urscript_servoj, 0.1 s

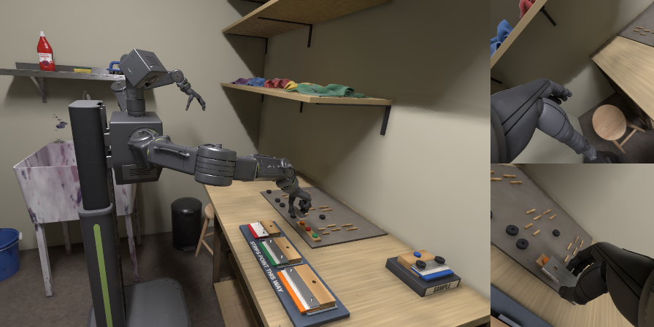R joints 106 67 -119 100 64 -46 50, 571 -363 103, 2 -1 -100, 100 -8 2, 23, tips 13 20 104, 20 56 105, 5 56 105, -8 35 47, -18 35 43. L joints 39 119 -15 109 115 -69 10, 378 448 373, 0 0 -100, -100 0 0, 81, tips 13 10 103, 18 -89 104, 3 -90 105, -11 -90 102, -24 -88 86. Torso joints 667. Base. Camera 27 -1065 559, 39 87 -31, 92 -40 6
servoj([1.8484, 1.1776, -2.0779, 1.7428, 1.1136, -0.8029, 0.8752]) # right
rq_move(181) # right
set_thumb([0.013, 0.020, 0.104]) # right
set_index([0.020, 0.056, 0.105]) # right
set_middle([0.005, 0.056, 0.105]) # right
set_ring([-0.008, 0.035, 0.047]) # right
set_little([-0.018, 0.035, 0.043]) # right
servoj([0.6738, 2.0782, -0.2697, 1.8984, 2.0065, -1.2123, 0.1707]) # left
rq_move(0) # left
set_thumb([0.013, 0.010, 0.103]) # left
set_index([0.018, -0.089, 0.104]) # left
set_middle([0.003, -0.090, 0.105]) # left
set_ring([-0.011, -0.090, 0.102]) # left
set_little([-0.024, -0.088, 0.086]) # left
set_torso([0.667])
set_base([0.000, 0.000, 0.0000])

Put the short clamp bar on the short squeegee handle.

servoj([1.8679, 1.3606, -2.0711, 2.0548, 0.9684, -0.9234, 1.0024]) # right
rq_move(229) # right
set_thumb([0.014, 0.035, 0.100]) # right
set_index([0.019, 0.050, 0.103]) # right
set_middle([0.004, 0.048, 0.103]) # right
set_ring([-0.008, 0.036, 0.047]) # right
set_little([-0.018, 0.035, 0.044]) # right
servoj([0.6737, 2.0782, -0.2699, 1.8991, 2.0055, -1.2114, 0.1712]) # left
